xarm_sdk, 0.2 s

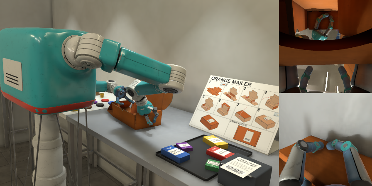R 473 -176 28, 50 -8 -86, -52 77 -37, 15, tips 0 -14 121, 12 0 121, 0 14 120, -12 0 120. L 497 31 116, -19 -98 -11, 71 -6 -70, 88, tips 0 50 123, 50 0 123, 0 -51 123, -52 0 123. Base. Camera -454 -991 448, 70 68 -21, 71 -71 4
right.set_servo_cartesian([473.4, -176.1, 28.3, -156.9, 20.2, -137.9])
right.set_gripper_position(99)
right.move_thumb(0.0, -13.9, 120.9)
right.move_index(12.2, 0.0, 120.5)
right.move_middle(0.0, 14.1, 119.8)
right.move_ring(-12.1, 0.0, 120.2)
left.set_servo_cartesian([496.8, 31.1, 116.1, -99.0, 45.1, 162.6])
left.set_gripper_position(593)
left.move_thumb(0.0, 50.2, 123.0)
left.move_index(49.9, 0.0, 123.2)
left.move_middle(0.0, -51.1, 123.2)
left.move_ring(-51.6, 0.0, 123.4)
base.move(0.0, 0.0, 0.0)

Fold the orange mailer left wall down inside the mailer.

right.set_servo_cartesian([474.4, -176.4, 27.7, -157.0, 20.1, -137.8])
right.set_gripper_position(2)
right.move_thumb(0.0, -9.5, 118.5)
right.move_index(8.0, 0.0, 118.0)
right.move_middle(-3.0, 7.9, 116.6)
right.move_ring(-6.0, 0.0, 117.7)
left.set_servo_cartesian([497.4, 33.6, 124.0, -98.9, 43.9, 162.7])
left.set_gripper_position(457)
left.move_thumb(0.0, 40.6, 123.0)
left.move_index(37.4, 0.0, 123.1)
left.move_middle(0.0, -38.6, 123.2)
left.move_ring(-40.1, 0.0, 123.5)
